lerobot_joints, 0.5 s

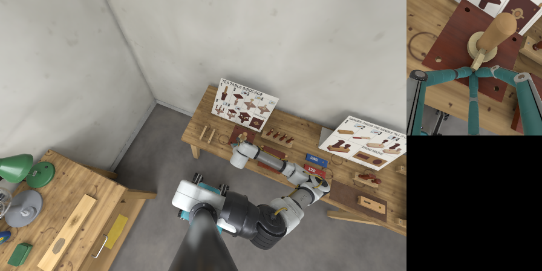R joints 53 43 -81 132 -157 93 -4, 435 -91 927, 58 -3 -82, -4 -100 0, 2, tips 0 -11 199, 6 4 200, -3 0 199. Torso joints 484. Base. Camera 28 14 1983, 33 14 -93, 38 -93 0
{"j1.pos": 52.6, "j2.pos": 42.8, "j3.pos": -81.4, "j4.pos": 131.7, "j5.pos": -157.3, "j6.pos": 92.8, "j7.pos": -4.4, "grip.pos": 1, "thumb_x.pos": 0.0, "thumb_y.pos": -11.0, "thumb_z.pos": 198.9, "index_x.pos": 6.2, "index_y.pos": 4.5, "index_z.pos": 199.8, "middle_x.pos": -3.0, "middle_y.pos": 0.3, "middle_z.pos": 199.2, "t1.pos": 483.6, "forward.pos": 0.0, "left.pos": 0.0, "turn_left.pos": 0.0}

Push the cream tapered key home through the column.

{"j1.pos": 53.1, "j2.pos": 42.7, "j3.pos": -81.0, "j4.pos": 130.3, "j5.pos": -156.5, "j6.pos": 91.7, "j7.pos": -5.3, "grip.pos": 0, "thumb_x.pos": 0.0, "thumb_y.pos": -5.9, "thumb_z.pos": 197.6, "index_x.pos": -0.2, "index_y.pos": 0.2, "index_z.pos": 197.2, "middle_x.pos": 4.5, "middle_y.pos": -2.4, "middle_z.pos": 196.4, "t1.pos": 483.6, "forward.pos": 0.0, "left.pos": 0.1, "turn_left.pos": 0.0}
